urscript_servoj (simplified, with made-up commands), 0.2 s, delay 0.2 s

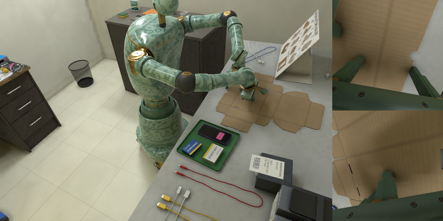R joints 106 20 -101 70 -94 64 34, 662 -39 16, 18 41 -89, -6 -90 -43, 0. L joints 119 8 -115 81 130 -82 -4, 561 19 14, 3 0 -100, -100 8 -3, 101. Torso joints 193. Base. Camera 782 -1042 814, -42 62 -66, 87 48 -11
right: servoj([1.8556, 0.3501, -1.7639, 1.2202, -1.6337, 1.1223, 0.5962])
right: rq_move(255)
left: servoj([2.0755, 0.1426, -2.0041, 1.4138, 2.2647, -1.4379, -0.0643])
left: rq_move(21)
set_torso([0.193])
set_base([0.000, 0.000, 0.0000])

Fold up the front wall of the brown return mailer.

right: servoj([1.8509, 0.3496, -1.7716, 1.2257, -1.6389, 1.1230, 0.6039])
left: servoj([2.0819, 0.1440, -1.9983, 1.4104, 2.2626, -1.4415, -0.0658])
left: rq_move(23)
set_torso([0.192])
set_base([0.000, 0.000, -0.0004])
